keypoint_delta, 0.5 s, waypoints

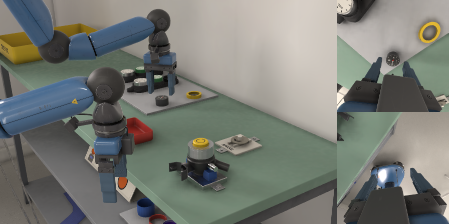R -136 519 875, 0 100 0, -11 0 -99, 94. L -43 506 1431, 0 100 1, 94 1 -33, 60. Base. Camera 564, -2 38 93, 100 4 0

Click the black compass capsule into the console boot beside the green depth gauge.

R500500500 L500523501473500508529501488 B500500500
